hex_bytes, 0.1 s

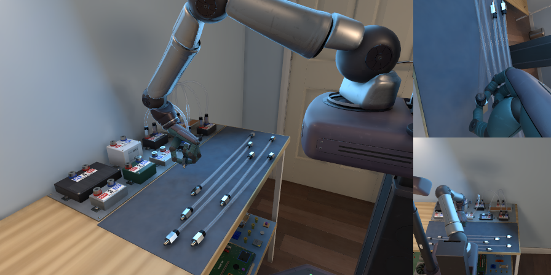R -82 410 707, -12 92 -37, 98 17 11, 6, tips 21 32 108, 18 60 108, 7 45 63, -10 42 56, -22 42 51. Base. Camera 451, -1 40 91, 100 3 0

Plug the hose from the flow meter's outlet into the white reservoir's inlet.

81E73F7C27B08A675CFFF800800800800800800800800800800800800800800800800800800
